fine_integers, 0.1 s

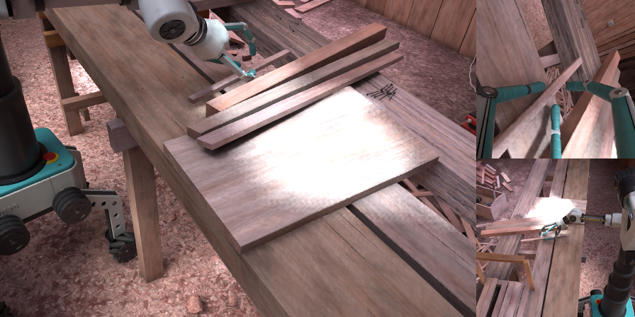R 476 -413 732, 79 11 -60, 41 -82 40, 37, tips 0 -25 200, 21 13 200, -22 12 200. Camera -154 -1077 1203, 53 56 -64, 76 -65 5
47628,-41317,73237,25272,8528,13059,3698,0,-2506,19955,2145,1259,19954,-2155,1215,19963

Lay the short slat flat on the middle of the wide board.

47702,-41314,71890,25285,8498,13012,2385,0,-1962,19954,1698,962,19954,-1609,966,19963
